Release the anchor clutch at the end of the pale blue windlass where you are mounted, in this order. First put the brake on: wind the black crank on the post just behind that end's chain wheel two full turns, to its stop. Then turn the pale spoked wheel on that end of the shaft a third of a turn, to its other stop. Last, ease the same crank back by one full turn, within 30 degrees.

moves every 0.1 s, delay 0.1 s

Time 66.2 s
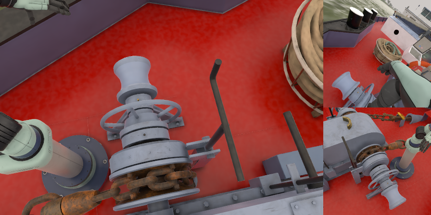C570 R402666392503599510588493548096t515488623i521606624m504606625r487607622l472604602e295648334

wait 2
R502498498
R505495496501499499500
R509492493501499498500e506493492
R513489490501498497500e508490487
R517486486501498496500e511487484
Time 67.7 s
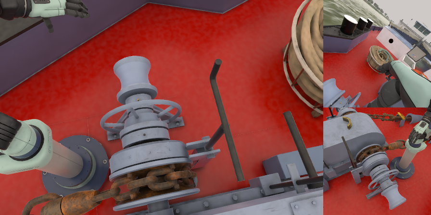C570 R427653375516598514583479551096t515488623i521606624m504606625r487607622l472604602e311636318

R577504452499506492500e550484474
R584512448498509491500e554486477
R590522444496511491500e559489481
R594532442495512490500e562493487
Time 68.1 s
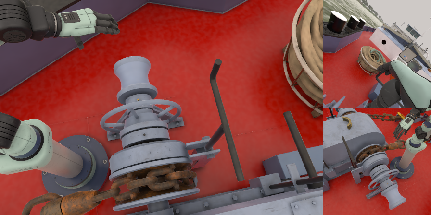C570 R453653359526596512584472546096t515488623i521606624m504606625r487607622l472604602e329630309

R596542442492513490500e565496493
R594550443489513489500e567500501
R590555446485512488500e567505509
R583556451482510486500e565509518
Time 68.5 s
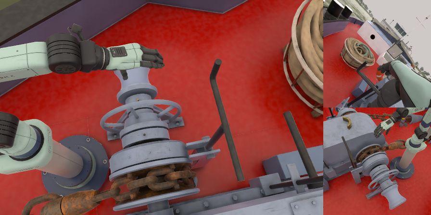C570 R487666338537593500587466536096t515488623i521606624m504606625r487607622l472604602e351628306

R574554458479507485500e561513526
R564549467478504485500
R555542477476500485500
R547534488475495485500
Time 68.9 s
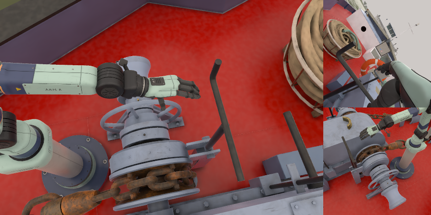C570 R515685322550583475584460537096t515488623i521606624m504606625r487607622l472604602e373632313

R540527499473491485500
R533520510473487486500e530527553
R526516522473485487500e524529556
R518512531474482489500e518530556
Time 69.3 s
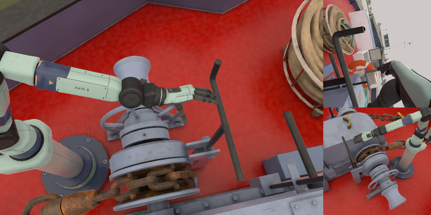C570 R530695320566562458573461556096t515488623i521606624m504606625r487607622l472604602e387640329

R512510538475480491500e512531554
R506508543475479493500e507531551
R501507547476480495500e503531548
R497506548478480496500e499530545
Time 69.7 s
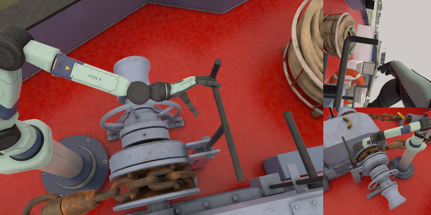C570 R536698332582540459552474581096t515488623i521606624m504606625r487607622l472604602e392650348

R493506547479481498500e496529541
R491505544481482499500e494527536
R489505541483484500500e492524532
R488504536485486500500e492521527
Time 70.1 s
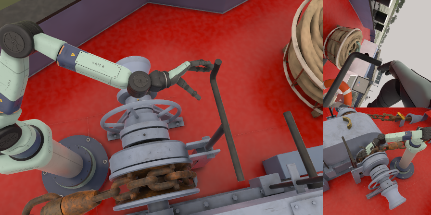C570 R534699349592527471531496595096t515488623i521606624m504606625r487607622l472604602e391660363

R488504531487489501500e492518523
R490503525490491501500e493515518
R492503520492493501500e494512514
R494502514495495500500e496508509
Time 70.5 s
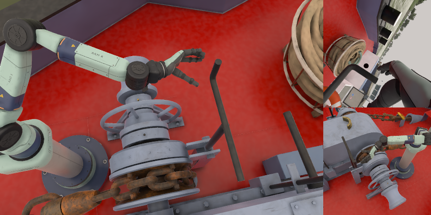C570 R530701361595524481516513598096t515488623i521606624m504606625r487607622l472604602e388667371

R496501508497497500500e497504505
hold
hold
hold
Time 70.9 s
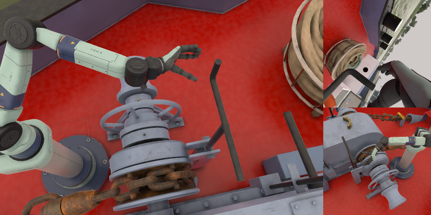C570 R529701365596523484512518598096t515488623i521606624m504606625r487607622l472604602e387669373

R521507504
R542515508
R560521508e552535488
R563521505e556539482
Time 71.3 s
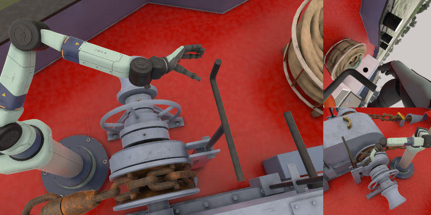C570 R537704367596523484512518598096t515488623i521606624m504606625r487607622l472604602e396675371

R562520503e555539477
R558519501
R550515501
R541512501
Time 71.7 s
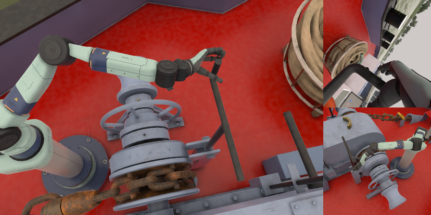C570 R556710368596524484512518598096t515488623i521606624m504606625r487607622l472604602e411685366

R532506502501500499500
R528503503501500498500
R533499501502500496500
R540497499503501494500
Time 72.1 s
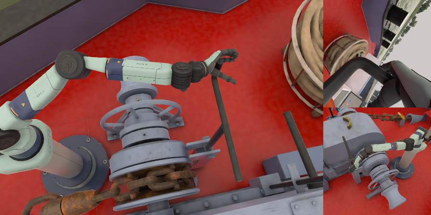C570 R568712369596522484512517598096t515487623i521606624m504606625r487607622l472604602e421693357

R536496497503500495500
R510495494501499499500
R482493491499497504500
R460490489497496507500t499501500
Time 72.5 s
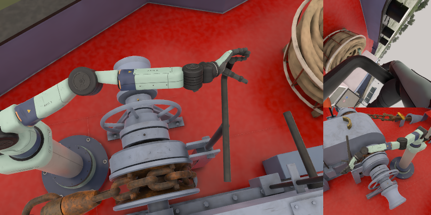C570 R578711369597518484513515598096t516487623i521606624m504606625r487607622l472604602e430700346

R446487488496494509500e462458536
R446487489495493509500
R462490491
R483496496498498504500
